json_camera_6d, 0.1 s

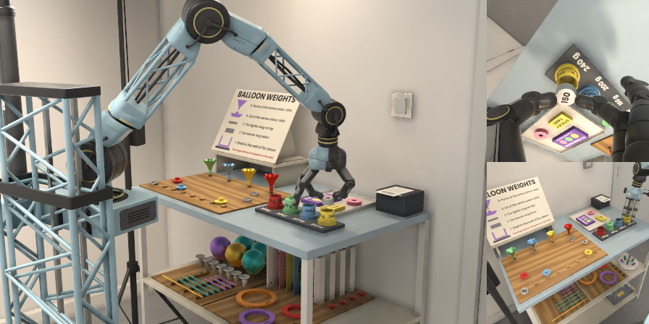R 260 111 1862, 3 93 36, -99 -2 15, 26, tips 0 -29 159, 30 95 176, 0 21 161, -30 95 176. Camera 584, -1 -98 -20
{"arm": {"position": [0.260, 0.111, 1.862], "rotation": [-0.148, 0.357, -0.922, -0.988, -0.021, 0.151], "gripper": 0.026, "thumb": [0.000, -0.029, 0.159], "index": [0.030, 0.095, 0.176], "middle": [0.000, 0.021, 0.161], "ring": [-0.030, 0.095, 0.176]}}

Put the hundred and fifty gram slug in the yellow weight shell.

{"arm": {"position": [0.260, 0.118, 1.863], "rotation": [-0.153, 0.356, -0.922, -0.988, -0.051, 0.145], "gripper": 0.011, "thumb": [0.000, -0.016, 0.152], "index": [0.030, 0.095, 0.176], "middle": [0.000, 0.000, 0.149], "ring": [-0.030, 0.096, 0.176]}}
